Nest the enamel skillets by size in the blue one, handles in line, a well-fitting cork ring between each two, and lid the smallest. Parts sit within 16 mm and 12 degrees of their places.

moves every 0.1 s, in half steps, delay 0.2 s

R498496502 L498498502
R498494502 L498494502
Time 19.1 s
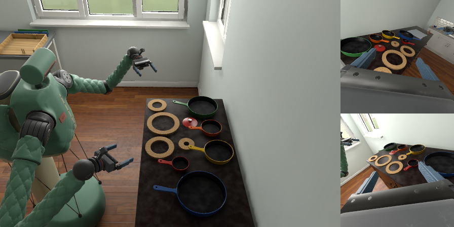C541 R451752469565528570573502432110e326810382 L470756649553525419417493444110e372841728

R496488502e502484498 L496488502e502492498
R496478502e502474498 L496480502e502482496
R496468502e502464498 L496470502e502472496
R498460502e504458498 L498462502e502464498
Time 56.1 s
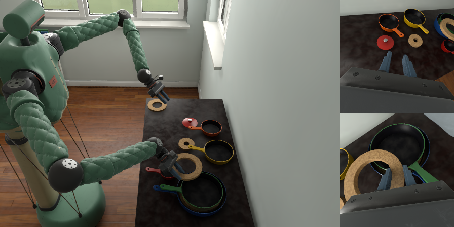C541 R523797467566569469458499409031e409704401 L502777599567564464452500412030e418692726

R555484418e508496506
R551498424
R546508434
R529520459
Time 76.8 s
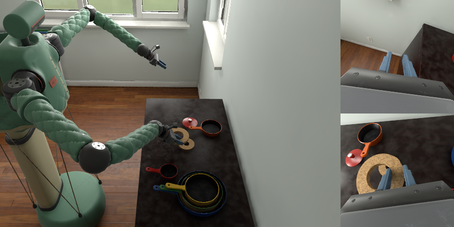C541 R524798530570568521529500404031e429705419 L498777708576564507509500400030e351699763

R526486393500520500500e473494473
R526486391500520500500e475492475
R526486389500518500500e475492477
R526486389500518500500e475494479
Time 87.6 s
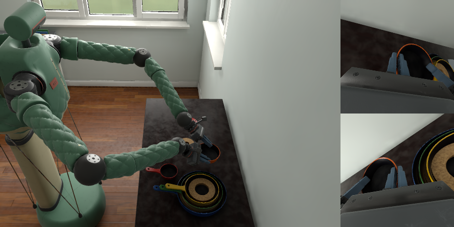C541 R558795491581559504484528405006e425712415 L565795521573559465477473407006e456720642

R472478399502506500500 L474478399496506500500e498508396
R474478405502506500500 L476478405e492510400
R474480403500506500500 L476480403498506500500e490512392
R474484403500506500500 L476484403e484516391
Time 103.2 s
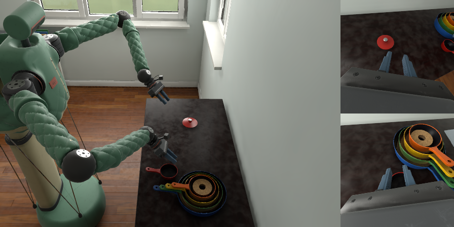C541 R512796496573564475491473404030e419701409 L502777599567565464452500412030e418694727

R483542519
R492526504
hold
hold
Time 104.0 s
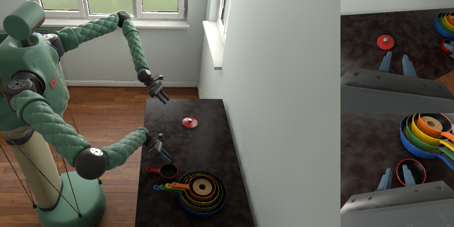C541 R507807504573562472491468406030e427708417 L502777600567565464452500412030e418693727

R508530492
R498530490
R496524490
R496512494
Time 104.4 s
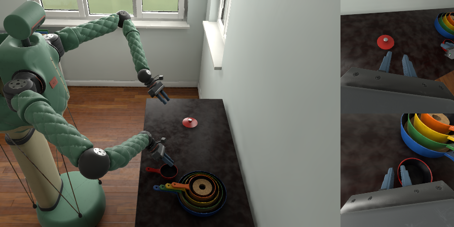C541 R510814502573562471490468406019e429711419 L502777600567565463452500412030e418693727

hold
hold
R498496500500500500481
hold
hold
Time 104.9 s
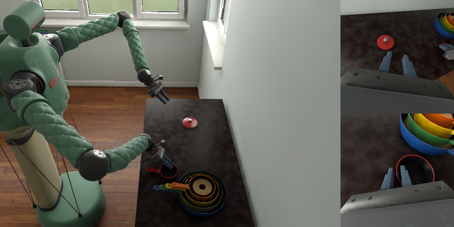C541 R509817501573562471490468406019e429713419 L502777600567565464452500412030e418693727

hold
hold
R498498500
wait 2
R498476500e508488508
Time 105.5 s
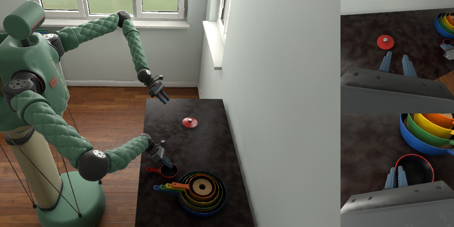C541 R509817501573562471490468406007e428713419 L502777600567565464452500412030e418693727

R500450500e504476502
R508424494e496466492
R515414483e492458488
R535412469e487456484
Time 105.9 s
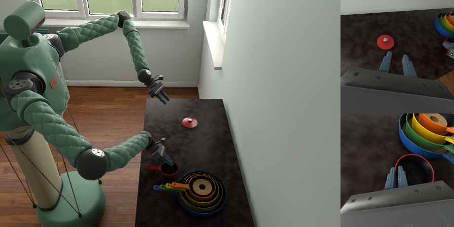C541 R510810501572563471490468406007e428710418 L502777599567565464452500412030e418694727

R552424456500502500500e489464486
R564434450e492472492
R570442441500502500500e492476492
R572450439500504500500e498478498
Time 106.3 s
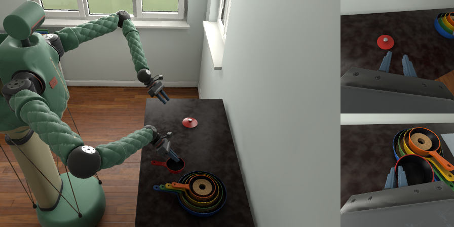C541 R519793493572563471489469406007e423701412 L501777600567565464452500412030e418693727

R574456439e504484504
R574464437e510490512
R576472435500502500500e515492515
R568492443500504500500e523504521
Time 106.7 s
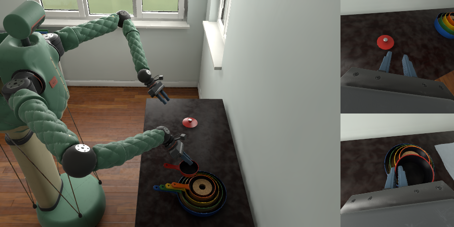C541 R536784479572563470487470406007e420695410 L502777599567565464452500412030e418693727

R558510454
R535530471
R512534490
R498518500
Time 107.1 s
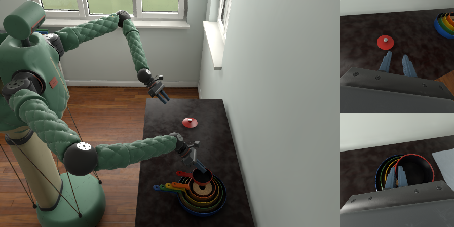C541 R549784468571563470486470406007e421694411 L502777599567565464452500412030e418693727

R494502502
hold
hold
R498512502498502502500
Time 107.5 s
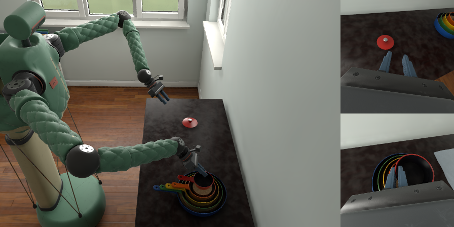C541 R551789466571563469486470406007e422697411 L502777599567565464452500412030e417693727

R500528500498504502500
R500536500498504502500e527520527
R498532498e525516525
R496522500
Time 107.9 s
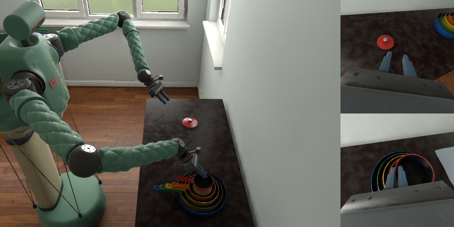C541 R552792466570564468485470406007e424699413 L502777599567565464452500412030e418693727

R494512502
R496504502
R496502502500500502500
hold
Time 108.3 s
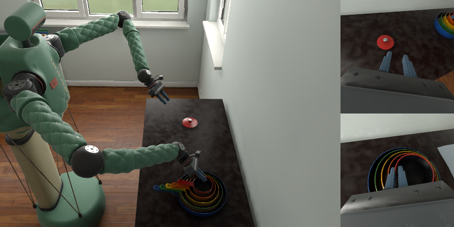C541 R552799466570563467484470406007e425702414 L502777599567565464452500412030e417694727

hold
R496504502500500502510
hold
hold
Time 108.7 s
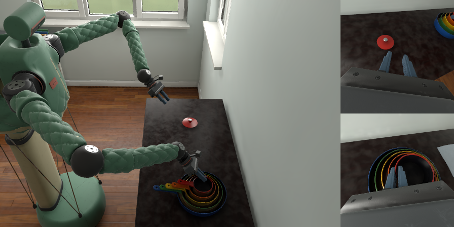C541 R552799466570564467484470406007e425702415 L502777599567565464452500412030e417694727

hold
R498488508 L497498514500498500500
R501464514 L495496538500494500500
R499444532502498500500 L494496566500490498500e469504529
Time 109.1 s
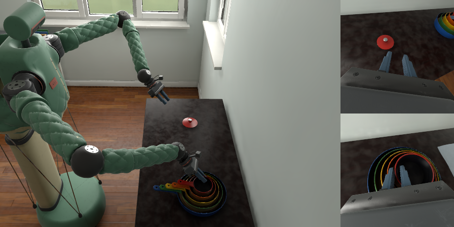C541 R551799466570564467484470406017e425702415 L502777599567565464452500412030e418694727

R492442554504496500500 L493496590500488498500e453502542
R487460577504494500500 L493496596500486500500e453502538
R485484595506494498500e538504543 L494498598500484500500e451504538
R486500605508492498500e544510546 L498498598500484500500e449506536
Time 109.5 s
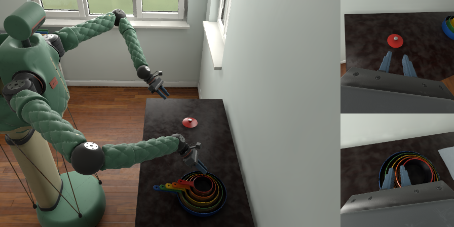C541 R551790475570565470486472405017e426698415 L501777615570564469459500409030e409694735

R486508607508492498500e544516550 L497500596500486500500e449506534
R486508605508492500500e544518552 L495500594500486500500e451504530
R484508611508490500500e546520554 L493498594500484500500e449504530
R484506607508490498500e542520556 L493496582500486500500e461502521
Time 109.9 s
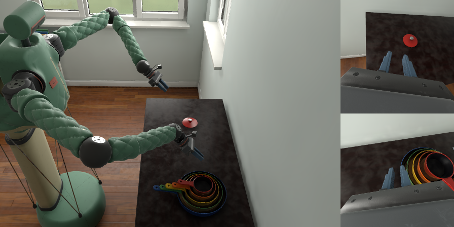C541 R549790497573565478491477403017e432698422 L501777636573564477470500405030e395695745

R482504605506490498500e542520556 L494496560500490500500e476500513
R484502605508492498533e540520561 L497494536500494500500
R484510605508492500500e538526561
R486508605508490500500e538526565
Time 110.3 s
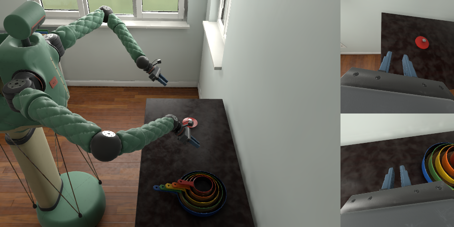C541 R546791518574565485497481402017e439701431 L500777652575564483478500402030e383695751

R486506603508490498500e536522565 L498498496
R482506605508492498500e537526571
R482502605508492498500e532526567
R482502605508490498500e533528573
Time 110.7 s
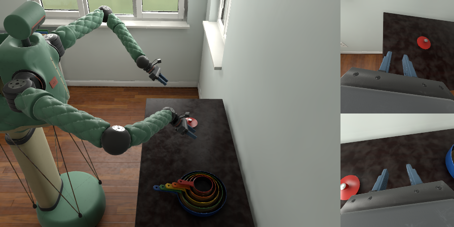C541 R543794545576565495504488401050e447705443 L500778654575565484479500402030e382695752

R482506603508490500500e531530575
R484504605508490500500e529528577
R484508605508492498500e527528579
R484512603508492498500e525530581
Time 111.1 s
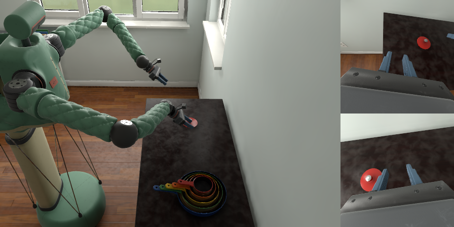C541 R540795569576565504511493401050e453709456 L500777654575564484479500402030e382695752

R486520599508492498500e519538575
R485528581506492498500e515544570
R490536548504494498500e508542550
R495530520e503534532
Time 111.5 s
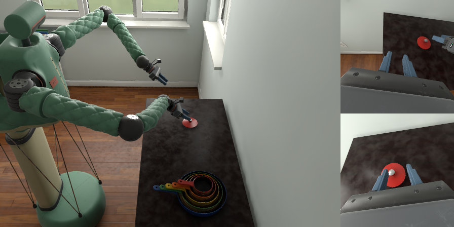C541 R537800592577563512517499401050e458714472 L500777654575564484479500402030e382695752

R496512504502500500500e503516522
Re503508516 L498496496
hold
hold
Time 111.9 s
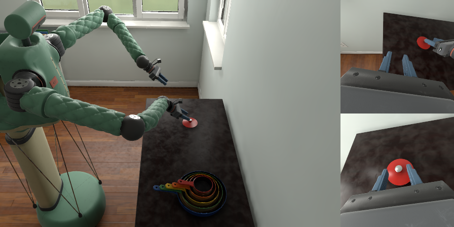C541 R536805596577563514518500402050e458719477 L500777654575564484479500402030e382695752

hold
hold
R500498494
hold
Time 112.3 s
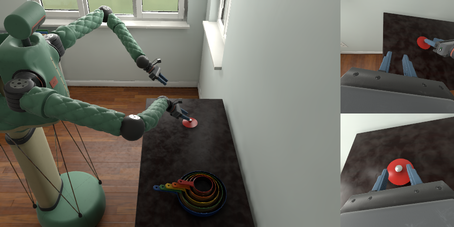C541 R536805596577563514518500402050e459719477 L500777654575564484479500402030e382695752

hold
hold
hold
R506510500
R516524501500500500490
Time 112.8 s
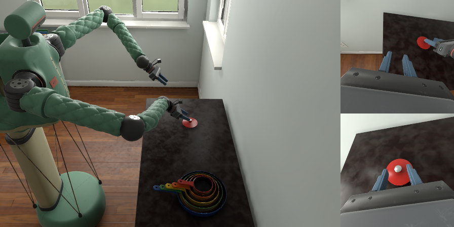C541 R536805596577563514518500402050e458719477 L500777654575564484479500402030e382695752

R516530501
R516528501
R514526499
R510522500e501518524
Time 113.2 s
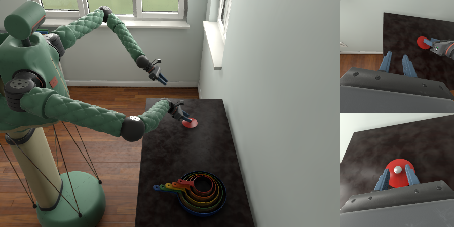C541 R539810596577563514518500402040e458723479 L500777654575564484479500402030e382695752

R504510498
hold
hold
R496496498500500500460
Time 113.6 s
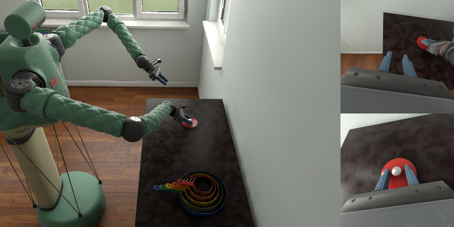C541 R542815597577563514518500402040e458726481 L500777654575564484479500402030e382695752

hold
hold
hold
hold
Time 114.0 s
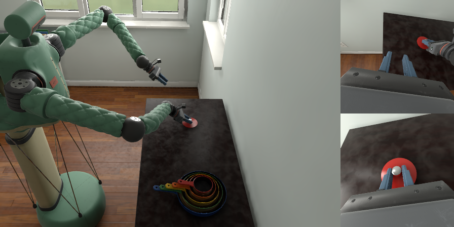C541 R542815597577563514518500402023e458726481 L500777654575564484479500402030e382695752

hold
R500472494
R499450482
R502444450e497466462
R501456418e490466440
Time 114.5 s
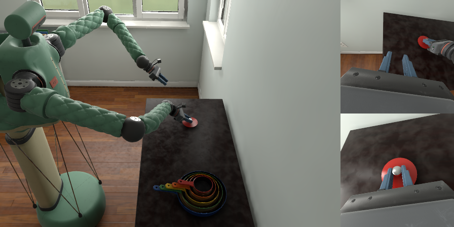C541 R542811596577563514518500402023e458725480 L500778654575565484479500402030e382695752

R504460398e483474429
R502470392e477478423
R504476394e475484429
R504478396e474486433
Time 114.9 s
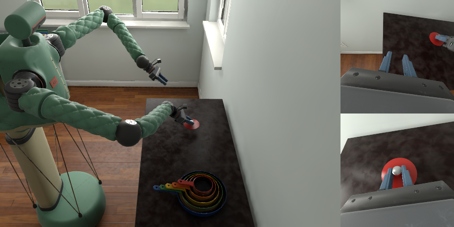C541 R543803578576563514518500402023e455717466 L500777654575564484479500402030e382695752

R504476394e469484431
R504474396e468484433
R504474392e463480431
R502476394e464482437
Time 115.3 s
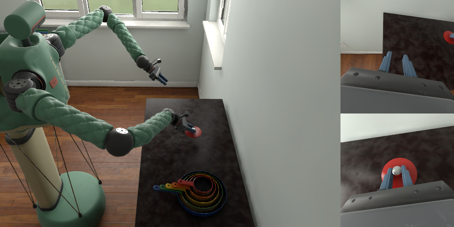C541 R544798555576563514518500402023e448711447 L500777654575565484479500402030e382695752

R504474390e464478441
R504476392e462480443
R504474394e462486449
R504474396e460484449
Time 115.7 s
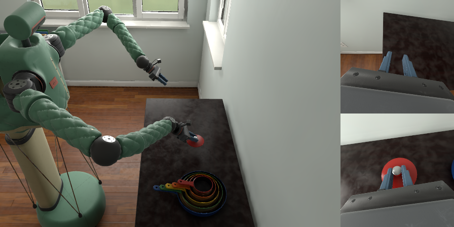C541 R545794532576563514518500402023e438706431 L500777654575564484479500402030e382695752

R502478396e462482455
R502478394e462486455
R506470394e463480461
R504478396e465482467 Le518500491
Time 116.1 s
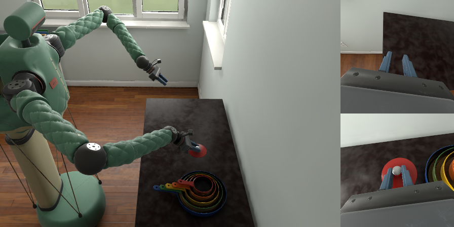C541 R546790512576563514518500402023e427702417 L500778654575565484479500402030e382696752

R504474392e465482467
R502476394e467486471 Le514504493
R504474398e465498471
R502484396e463506471
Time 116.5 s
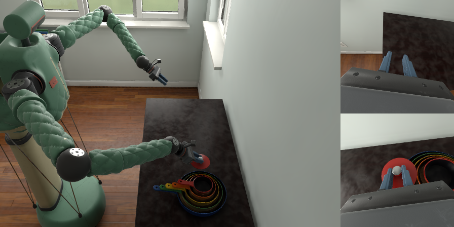C541 R547784485576563514518500402023e416697406 L500777654575564484479500402030e382694752

R502484402500500498500e477494483
R501500410
R500516442
R501524470
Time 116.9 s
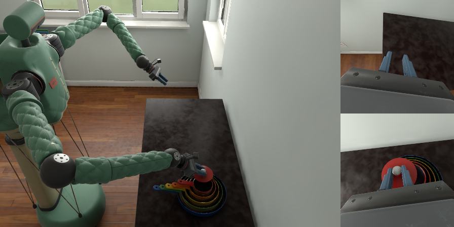C541 R548782463577563514518500402023e406695398 L500777653575564484479500402030e382695752

R500516492
hold
R496494502
hold
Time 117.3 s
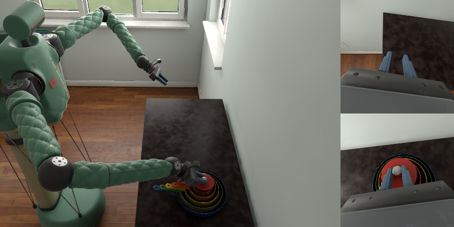C541 R549787457577563514518500402023e404697397 L500777653575565484479500402030e382695752

hold
hold
R496494502
R496494504
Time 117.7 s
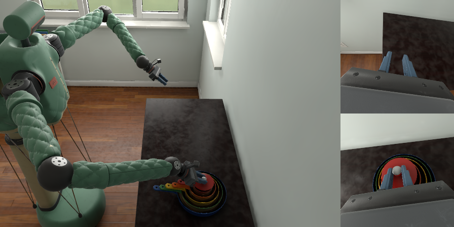C541 R549786457577563514518500402023e403697396 L500777653575564484479500402030e382695752

hold
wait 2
R496506502
R494514502502500500500
R494516500
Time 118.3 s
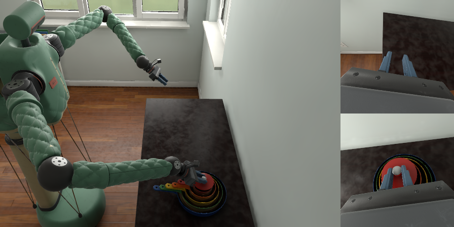C541 R549786457577563514518500402023e403697396 L500777653575565484479500402030e382695752

R496510500
R498504502500502500500e521502515
R496498502
hold
